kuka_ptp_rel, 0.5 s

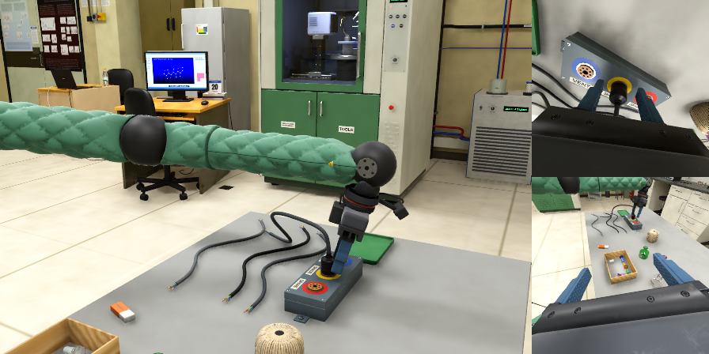R joints 19 50 -8 140 -97 58 -24, 586 -175 1048, 43 83 -35, 90 -36 24, 110. L joints 82 25 -74 32 -101 105 15, 1027 413 874, -27 -4 -96, 15 -99 -1, 58. Torso joints 605. Camera 1206 -500 1303, -33 91 -27, 94 34 -1

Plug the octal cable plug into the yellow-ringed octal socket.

R: PTP_REL {A1 0.09, A2 -0.04, A3 -0.08, A4 -0.07, A5 0.01, A6 0.03, A7 0.00}
L: PTP_REL {A1 4.24, A2 5.42, A3 0.81, A4 11.51, A5 -4.18, A6 -11.92, A7 5.14}
